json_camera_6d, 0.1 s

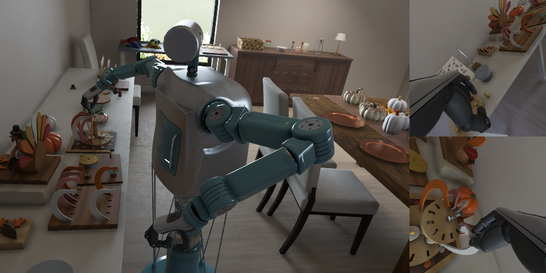R -644 -160 1836, -30 75 59, -78 16 -60, 0, tips 16 39 125, 25 54 126, 7 55 125. L -94 285 828, -11 89 44, 99 14 -4, 20, tips 17 -22 106, 17 -71 108, 6 -44 74. Base. Camera 907, 11 -89 -43
{"right": {"position": [-0.644, -0.160, 1.836], "rotation": [0.547, 0.643, -0.535, -0.780, 0.161, -0.605], "gripper": 0.000, "thumb": [0.016, 0.039, 0.125], "index": [0.025, 0.054, 0.126], "middle": [0.007, 0.055, 0.125]}, "left": {"position": [-0.094, 0.285, 0.828], "rotation": [0.092, -0.431, 0.898, 0.990, 0.135, -0.037], "gripper": 0.020, "thumb": [0.017, -0.022, 0.106], "index": [0.017, -0.071, 0.108], "middle": [0.006, -0.044, 0.074]}, "base": [0.000, 0.000, 0.000]}

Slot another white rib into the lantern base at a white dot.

{"right": {"position": [-0.642, -0.160, 1.836], "rotation": [0.543, 0.644, -0.539, -0.784, 0.156, -0.601], "gripper": 0.000, "thumb": [0.018, 0.050, 0.121], "index": [0.023, 0.048, 0.124], "middle": [0.006, 0.050, 0.123]}, "left": {"position": [-0.094, 0.285, 0.828], "rotation": [0.092, -0.431, 0.898, 0.990, 0.134, -0.037], "gripper": 0.020, "thumb": [0.017, -0.022, 0.106], "index": [0.017, -0.071, 0.108], "middle": [0.006, -0.043, 0.074]}, "base": [0.000, 0.000, 0.000]}
